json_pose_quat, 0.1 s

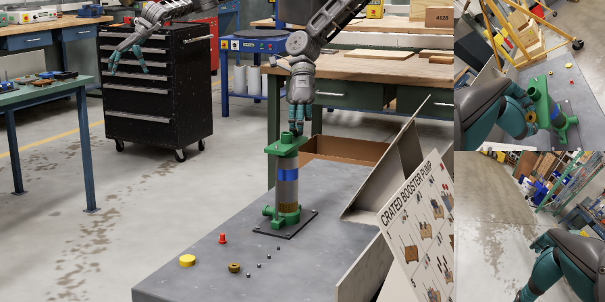R 612 -173 290, 0 0 -100, 100 0 0, 96, tips 15 -12 123, 21 106 124, 4 106 125, -13 107 122. L 248 589 242, 0 0 -100, -34 -94 0, 18, tips 15 -29 124, 24 -62 125, 5 -62 125, -10 -43 56. Base. Camera 768 2034 663, -21 -93 -30, -97 23 -2
{"right": {"position": [0.612, -0.173, 0.290], "rotation": [0.001, -0.707, -0.707, 0.000], "gripper": 0.096, "thumb": [0.015, -0.012, 0.123], "index": [0.021, 0.106, 0.124], "middle": [0.004, 0.106, 0.125], "ring": [-0.013, 0.107, 0.122]}, "left": {"position": [0.248, 0.589, 0.242], "rotation": [0.002, -0.985, 0.174, 0.002], "gripper": 0.018, "thumb": [0.015, -0.029, 0.124], "index": [0.024, -0.062, 0.125], "middle": [0.005, -0.062, 0.125], "ring": [-0.010, -0.043, 0.056]}, "base": [0.000, 0.000, 0.000]}

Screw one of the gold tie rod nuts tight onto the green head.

{"right": {"position": [0.612, -0.174, 0.291]}, "left": {"position": [0.248, 0.589, 0.241], "rotation": [0.002, -0.986, 0.165, 0.002], "gripper": 0.003, "thumb": [0.015, -0.033, 0.123], "index": [0.024, -0.060, 0.124], "middle": [0.005, -0.060, 0.124]}}
